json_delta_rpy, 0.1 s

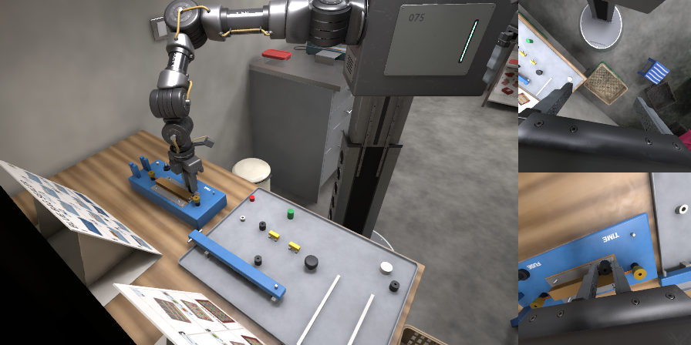R 231 -661 87, 0 0 -100, 65 76 0, 26. L 296 112 466, 0 0 -100, 0 100 0, 110. Camera 922 -393 714, -77 -5 -64, -5 100 -2

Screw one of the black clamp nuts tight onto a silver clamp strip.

{"right": {"rotation": {"roll": 0.0, "pitch": 0.0, "yaw": 12.0}}}
